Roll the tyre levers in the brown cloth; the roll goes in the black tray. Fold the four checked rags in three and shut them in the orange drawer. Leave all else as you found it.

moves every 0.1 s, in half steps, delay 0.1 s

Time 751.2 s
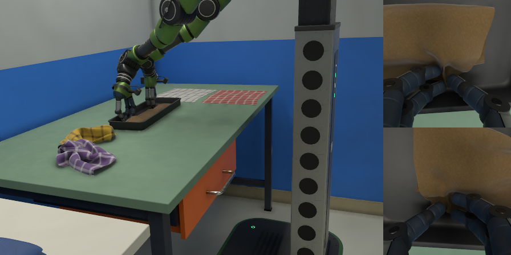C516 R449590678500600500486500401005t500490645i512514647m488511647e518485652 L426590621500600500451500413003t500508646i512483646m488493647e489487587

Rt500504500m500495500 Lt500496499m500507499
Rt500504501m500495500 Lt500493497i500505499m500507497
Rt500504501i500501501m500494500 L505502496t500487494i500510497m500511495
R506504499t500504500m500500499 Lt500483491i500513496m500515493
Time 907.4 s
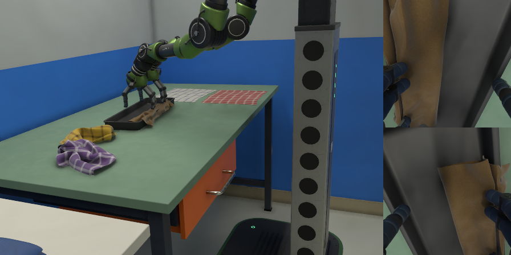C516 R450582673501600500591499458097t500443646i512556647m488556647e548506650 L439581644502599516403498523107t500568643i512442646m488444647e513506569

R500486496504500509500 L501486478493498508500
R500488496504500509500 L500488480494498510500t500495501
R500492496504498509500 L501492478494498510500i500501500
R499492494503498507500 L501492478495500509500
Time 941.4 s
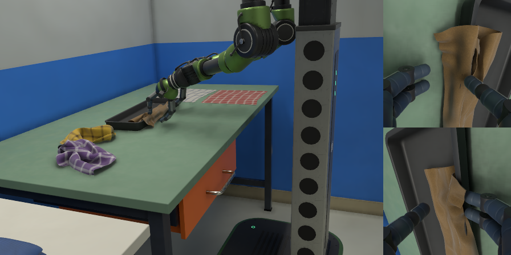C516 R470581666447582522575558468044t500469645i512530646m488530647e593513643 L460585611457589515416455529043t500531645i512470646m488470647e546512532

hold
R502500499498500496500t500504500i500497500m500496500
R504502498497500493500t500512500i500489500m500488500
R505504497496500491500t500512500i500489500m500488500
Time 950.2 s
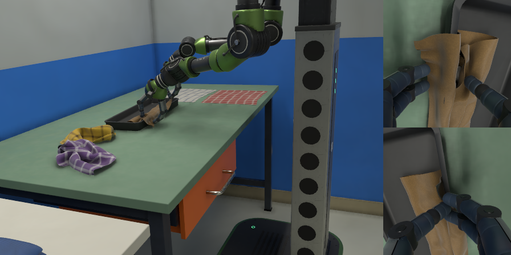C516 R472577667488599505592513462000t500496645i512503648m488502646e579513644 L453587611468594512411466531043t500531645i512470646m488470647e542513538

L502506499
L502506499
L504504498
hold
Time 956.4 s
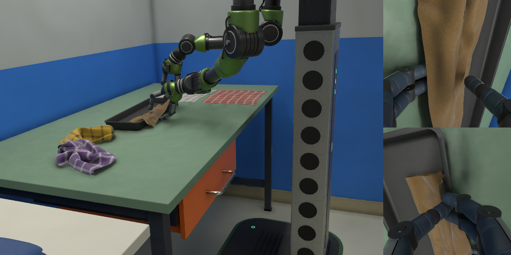C516 R472574668488599505592513462000t500496645i512503648m488502646e579513644 L459586627438576522429435525044t500531646i512470646m488470647e538513542

L493498486
L492498488
L492498488
L492498488
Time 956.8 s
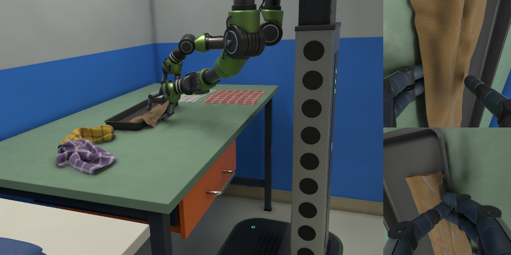C516 R472574668488599505592513462000t500496645i512503648m488502646e579513644 L457586625438576522429435525044t500531646i512470646m488470647e539513541

L494498487
L493498486
L493498486
L493498486
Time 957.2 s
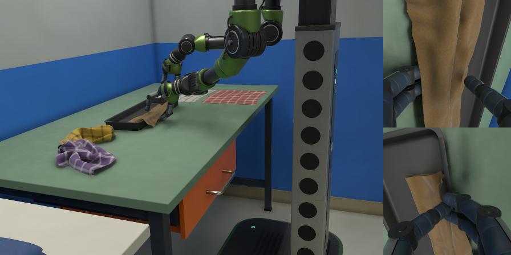C516 R472574668488599505592513462000t500496645i512503648m488502646e579513644 L455586622438576522429435525044t500531646i512470646m488470647e539513540

L496500486
L496500486
L495500485
L495498485
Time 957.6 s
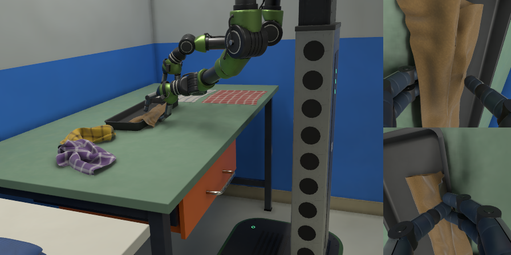C516 R472574668488599505592513462000t500496645i512503648m488502646e579513644 L455586621438576522429435525044t500531646i512470646m488470647e540513539

L497498484
L497498484
L497498484
L495498485
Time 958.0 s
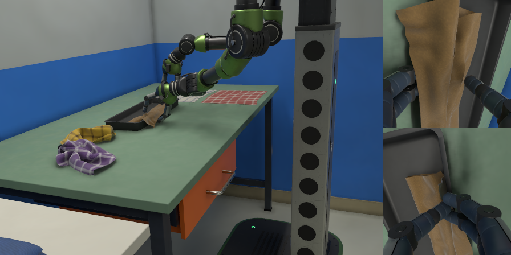C516 R472574668488599505592513462000t500496645i512503648m488502646e579513644 L454586618438576522429435525044t500531646i512470646m488470647e541513538

L496498486
L496498486
L498498486
L497500484
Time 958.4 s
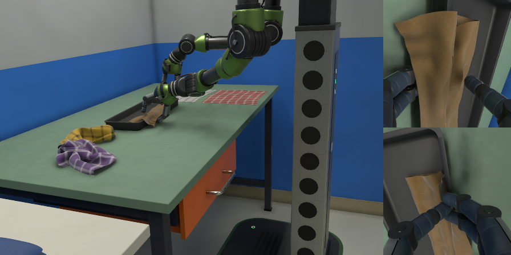C516 R472574668488599505592513462000t500496645i512503648m488502646e579513644 L453586616438576522429434525044t500531646i512470646m488470647e542513537

L496500486
L498498490
hold
hold
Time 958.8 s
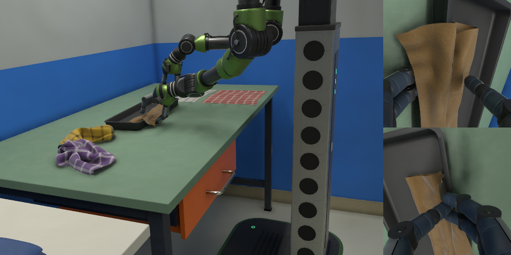C516 R472574668488599505592513462000t500496645i512503648m488502646e579513644 L452586614438576522429435525044t500531646i512470646m488470647e543513536

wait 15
L501498497
L501496497
L501494497
L501490497
L501488497
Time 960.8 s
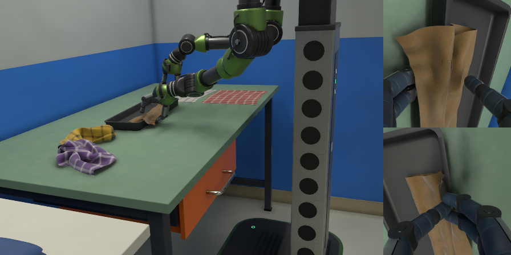C516 R472574668488599505592513462000t500496645i512503648m488502646e579513644 L452586613438576522429434525044t500531646i512470646m488470647e543513536

L500486496
L500484496
L502484495
L502484495
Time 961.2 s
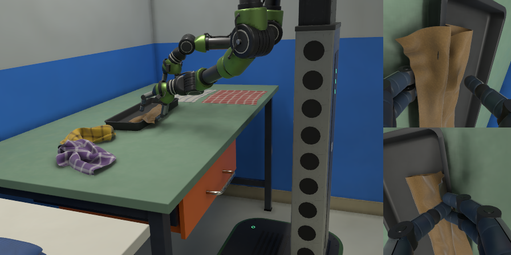C516 R472574668488599505592513462000t500496645i512503648m488502646e579513644 L451584613438576522429434525044t500531646i512470646m488470647e544513535

L500484496
L499484494
L499484494
L498484496
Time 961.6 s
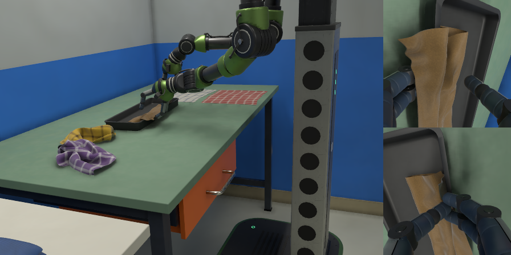C516 R472574668488599505592513462000t500496645i512503648m488502646e579513644 L451581612438576522429435525044t500531646i512470646m488470647e545512533

L498484496
L498486496
L496486497
L496490497
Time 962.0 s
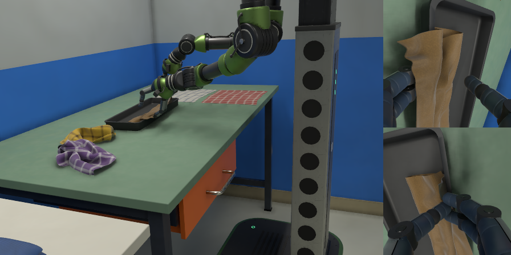C516 R472574668488599505592513462000t500496645i512503648m488502646e579513644 L451579611438576522429434525044t500531646i512470646m488470647e546512532

L499492498
hold
L502496499
hold
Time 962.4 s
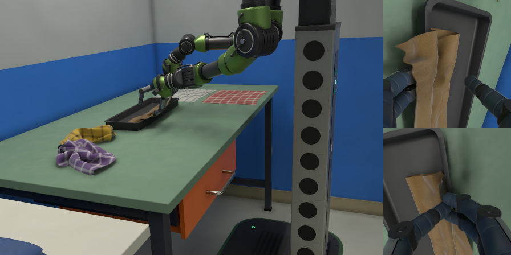C516 R472574668488599505592513462000t500496645i512503648m488502646e579513644 L450578611438576522429434525044t500531646i512470646m488470647e546512532

hold
Lt500499500m500501500
Lt500495500i500504500m500505500
hold
Lt500495500i500504500m500505500
Lt500495500i500504500m500505500
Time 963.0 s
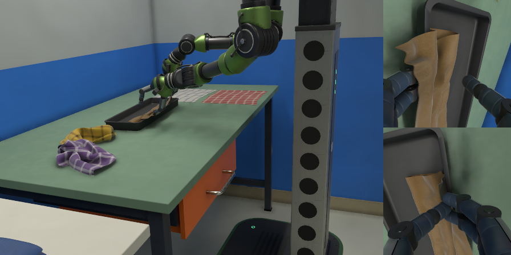C516 R472574668488599505592513462000t500496645i512503648m488502646e579513644 L450577611438576522429434525037t500527646i512473646m488474647e546512532

Lt500495500i500504500m500505500
Lt500495500i500504500m500505500
Lt500495500i500504500m500505500
Lt500495500i500504501m500505500
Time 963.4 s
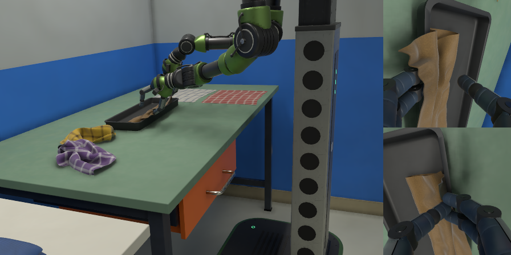C516 R472574668488599505592513462000t500496645i512503648m488502646e579513644 L450577611438576522429434525026t500522646i512477646m488479647e546512532

Lt500495500i500504501m500505500
Lt500495500i500505500m500505500
Lt500495500i500506500m500505500
Lt500495500i500506500m500505500
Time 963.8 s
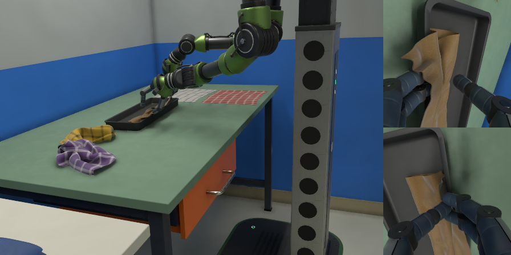C516 R472574668488599505592513462000t500496645i512503648m488502646e579513644 L450577611438576522429434525013t500515646i512483647m488486647e546512532

Lt500495500i500505500m500505500
Lt500495500i500506500m500505500
Lt500495500i500506500m500506500
Lt500495500i500506500m500506500
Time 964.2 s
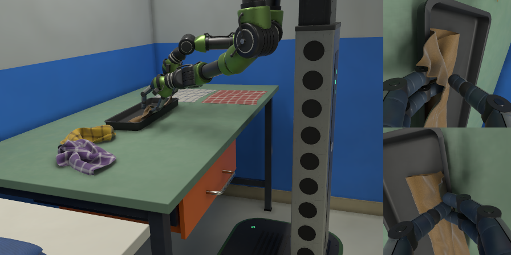C516 R472574668488599505592513462000t500496645i512503648m488502646e579513644 L450577611438576522429434525001t500509646i512489647m488491647e546512532

Lt500495500i500506500m500506500
Lt500494499i500507499m500507499
L502498499i500507499
Lt500493497i500506497m500507497
Lt500487494i500511495m500511495
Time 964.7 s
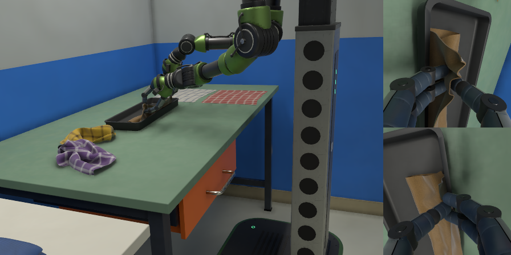C516 R472574668488599505592513462000t500496645i512503648m488502646e579513644 L450577611438576522429434525000t500507647i512494648m488494648e546512532

L502496499t500481490i500515492m500516492
hold
L504496498i500515493
hold
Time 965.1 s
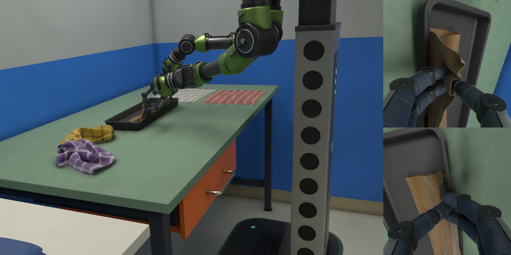C516 R472574668488599505592513462000t500496645i512503648m488502646e579513644 L450577611438576522429435525000t500506646i512494648m488495648e546512532

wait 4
L502496499
hold
hold
hold
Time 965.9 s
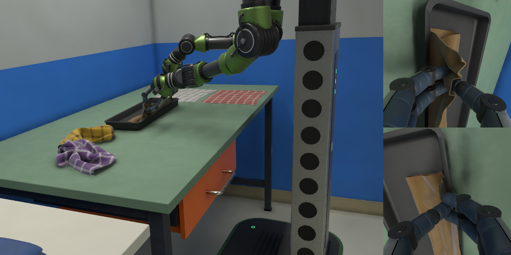C516 R472574668488599505592513462000t500496645i512503648m488502646e579513644 L451577611438576522429435525000t500506646i512494648m488495648e546512532

hold
R500498500
L500498500498500496500
R498498501499500498500 L498498501498500492500
R496500502498500496500 L496498502497500488500
R493500503497500495500 L495498503497500484500
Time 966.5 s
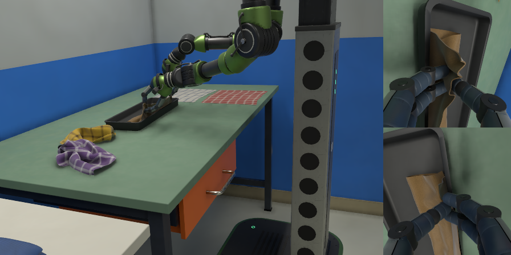C516 R472574668489599505592512462000t500496645i512503648m488502646e579513644 L450577611440577522427437525000t500506646i512494648m488495648e546512532

R491500504497500495500 L493498503495502480500
R491502504497500495500 L488498503495502476500
R489502505497500495500 L488500503495502476500
R487502506497500493500 L487498506493500477500
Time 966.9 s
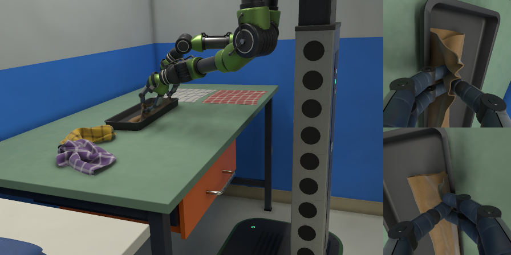C516 R470575669492600503592509462000t500496645i512503648m488502646e576513645 L449577611450584520420446527000t500506646i512494648m488496648e546512534

R487502506497500493500 L487500506491500476500
R486502507497500493500 L486500507491500476500
R485502505497500493500 L486500507491500476500
R485504505497500493500 L486500507491502476500
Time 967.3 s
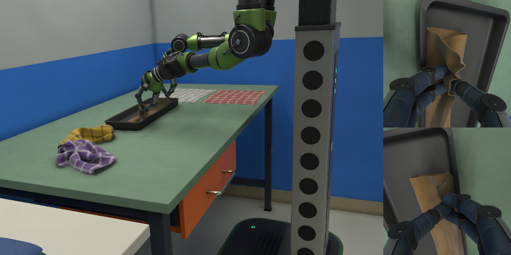C516 R468575670496600501592504461000t500496645i512503648m488502646e571512646 L447578612462591516414459529000t500506646i512494648m488496648e543513538

R485504505498500492500 L486500507491502476500
R486508507498500490500 L487502506488502475500
R486508507496500491500 L487504506488500475500
R487508506496500491500 L487506506489500476500
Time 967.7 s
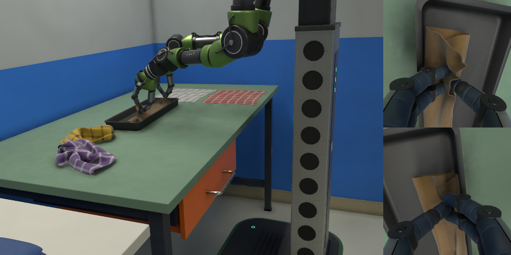C516 R465577671502600499592498461000t500496645i512503648m488502646e564511647 L444579614476597510409475532000t500505646i512494648m488496648e536513545

R487508506497500493500 L487506506491500476500
R487508506497500493500 L487506506491500476500
R487508506497500493500 L487504506491500476500
R489510505496500491500 L487506506491500476500
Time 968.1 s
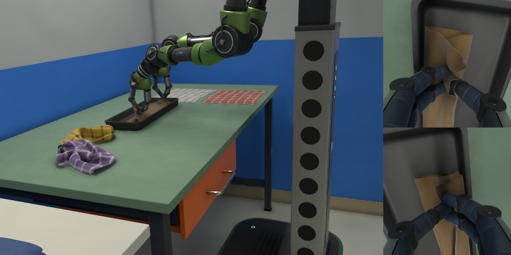C516 R463578672506600497592494462000t500496645i512503648m488502646e560510648 L442580614488599505406487533000t500505646i512494648m488496647e531513549

R488512503498500490500 L489508505489500476500
R490512502498500490500 L489508505489500476500
R490512502496500491500 L488508503489500476500
R493512503497500493500 L490508502492500479500
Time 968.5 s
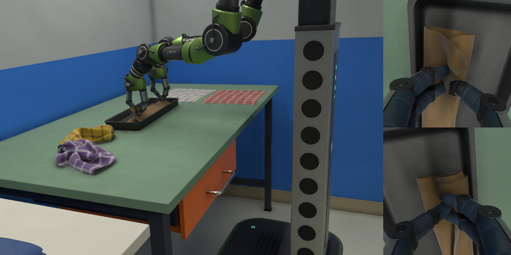C516 R461580672511599496592488462000t500497645i512503648m488502646e555508650 L441581615502600499406502533000t500505646i512494648m488496647e524511555

R493510503497500493500 L493506503494500483500
L496504502496500486500
R496502502 L498502501
R500502500499500498500
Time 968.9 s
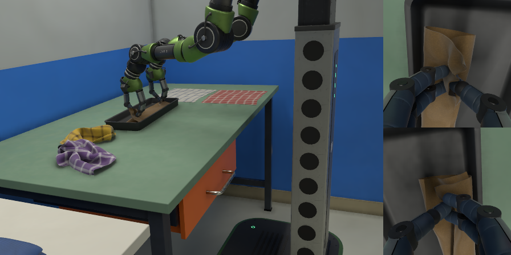C516 R459582673515599494591484462000t500497645i512503648m488502646e550507651 L439583616512599496406512533000t500505646i512494648m488496647e517510559

L502500499499500498500
hold
R502498499
hold
hold
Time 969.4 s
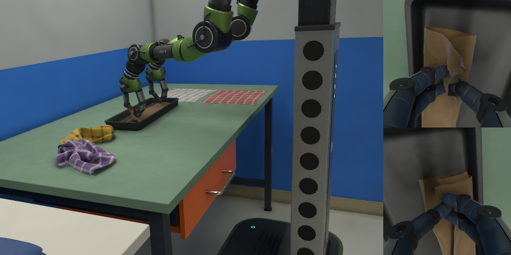C516 R459582673516599493591483462000t500497645i512503648m488502646e549506651 L439583616513599495407514533000t500505646i512494648m488496647e516509560

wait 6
R500500500 L500500500499500498500
R500504500 L500502500498500496500
R498508501 L498504501497500495500
R496510502499500498500 L496504502497500493500
R495510503 L496504502496500491500
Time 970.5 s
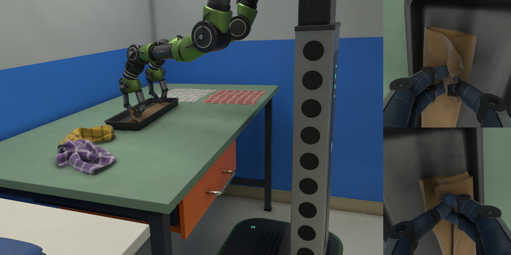C516 R459583673516599493591483462000t500497645i512503648m488502646e549506651 L439583616515599494407516533000t500505646i512494648m488496647e515509561

R495510503499500498500 L496504500496500491500
R498510501 L497506499497500493500
R500506500
R500502500
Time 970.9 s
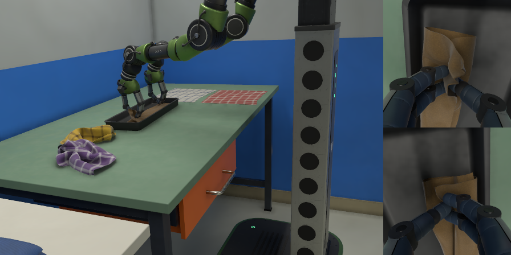C516 R458585673517598493591482462000t500497645i512503648m488502646e547505652 L438584616520598492408521532000t500505646i512494648m488496647e511507563

L502500499499500498500
hold
hold
hold
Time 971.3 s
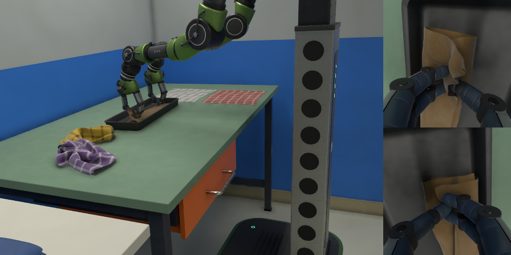C516 R458585674517598493591482462000t500497645i512503648m488502646e546505652 L439585616521597492408522532000t500505646i512494648m488496647e510507564

R500500500t500513493i500486493 Lt500483491i500514493m500514493
R496500502t500506496i500494496m500498498 L498500501501500502500t500491495i500507496m500506496
R493500503501500502500t500493499i500506498m500509500 L495500503502500504500t500505498i500496498m500494498
R491502504t500485501i500513499m500515501 L491500504503500505500t500513499i500489499m500487499
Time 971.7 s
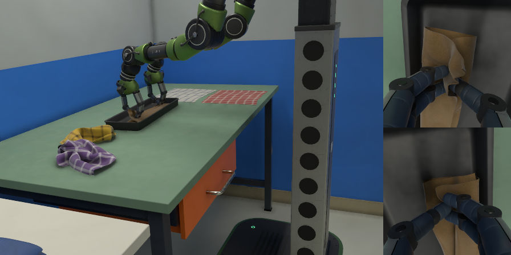C516 R458586674517598493591482462000t500496644i512504647m488503645e546505652 L438585616521597492408522532000t500505646i512493647m488495647e510507564

R489502505502500504500t500484502i500515500 L488500503503500505500t500515500i500488500m500486500
R489502505502500504500t500489501m500509501 L490500502504500505500
R489502505502500504500t500496500i500505500 L490500502504500505500t500504500i500496500m500496500
R491500504502500504500i500501500 L492500502505500506500m500499500
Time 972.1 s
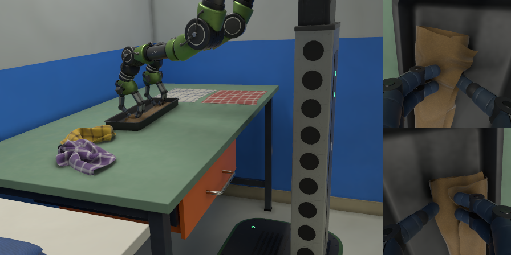C516 R455586675515599494591483462020t500481646i512518647m488517646e544504653 L436585617518598493407519532020t500520645i512482647m488482646e510507564

R495500503502500504500 L493500503503500507500t500501500m500499500
R496500502503500505500 L495500503t500497499i500503499m500502499
R498500501 L495500503501500506500t500494498i500505499m500504499
R500500500503500505500 L496500502503500505500t500491497i500507498m500507498
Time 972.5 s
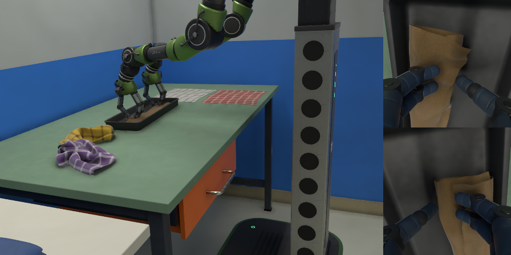C516 R454587675513599495591486462021t500480645i512518646m488518646e544504653 L435585617515599495407516533019t500519645i512483646m488482646e510507564

R500498500 L496500502503500507500t500494498
R500500500503500505500 L496498502t500498500m500503500
L496500502501500506500t500501502i500500501m500500501
R500500500503500505500 L496500502501500506500t500503502i500499501m500498501
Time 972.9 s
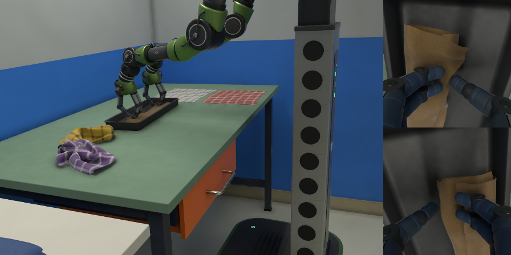C516 R454587676511599496592488462021t500480645i512518646m488518646e545504652 L434585618512599497406512533007t500512643i512489644m488488645e511507563

R498500501503500505500 L495502503501500506500
R498500501503500505500 L495504503503500505500m500499501
R498500501501500506500 L493504503503500505500t500505501i500494501m500495501
R498502501501500506500 L492504502503500507500m500496501
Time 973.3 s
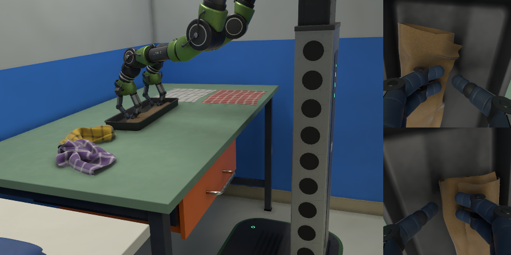C516 R453587676508600497592491462021t500480645i512518646m488518646e546505652 L432586618509600497406509533011t500515644i512488645m488486646e511507563

R498502501503500505500 L490504502
R496502502503500505500 L490504502503500505500
R496502500 L491504504
R494502501502500504500 L489504505502500504500
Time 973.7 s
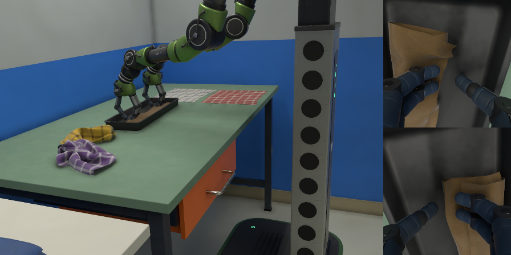C516 R452587676505600498592495461021t500480645i512518646m488518646e546505652 L431587619506600498406506533019t500519645i512482646m488482646e511507563

R495502503502500504500 L489504505502500504500
R495502503 L491504504
L495502503
hold
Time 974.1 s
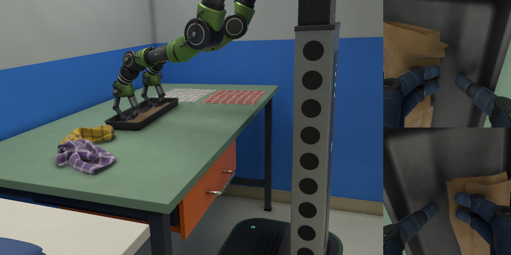C516 R451588677503600499592497461021t500480645i512518646m488518646e546505652 L429588620504600499406504533020t500519645i512482646m488482647e509506564

hold
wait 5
R502494499 L502494499
R502488499 L502488499
R502478499 L500478500
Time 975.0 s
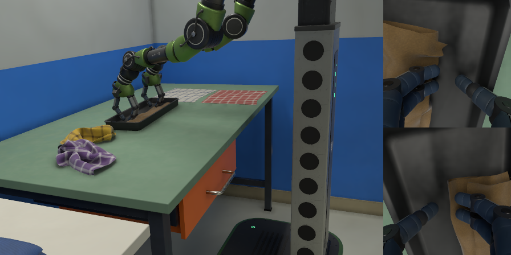C516 R451588677503600499592497461021t500480645i512518646m488518646e546505652 L428588620504600499406504533020t500519645i512482646m488482647e509506564

R501468502 L499468498501498502500
R505458506501506502500 L498458492499494503500
R510450513502512504500 L499450483500488504500
R521450521503522505500 L498450472501482506500
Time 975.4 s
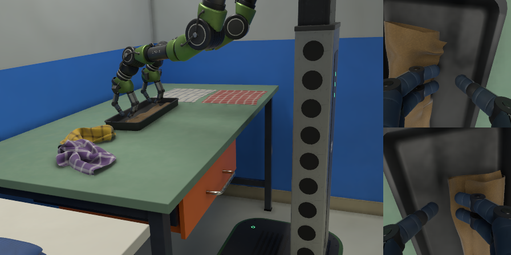C516 R451583677502600499592497460021t500480645i512518646m488518646e547505652 L428583619503600499405503532020t500519645i512482646m488482647e511507564

R527450529503528507500 L500452462503476507500
R533454533504534509500 L499454456504470509500
R534454535504536509500 L498454454504468509500
R534456535502534510500 L498456454504468509500
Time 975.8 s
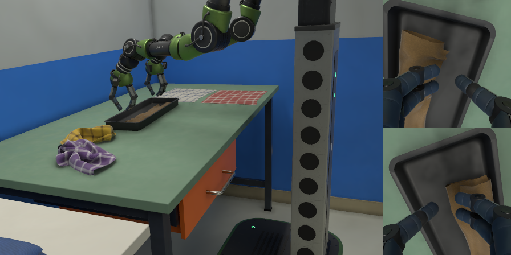C516 R455575682498600501584502446021t500480645i512518646m488518646e553508651 L427575614499600501402498518020t500519645i512482646m488482647e515509560

R531458534502534510500 L499458456504470509500
R530464530502530508500 L499462461503474507500
R525468526503526505500 L500468467503478505500
R518476520502518504500 L500476476502484504500
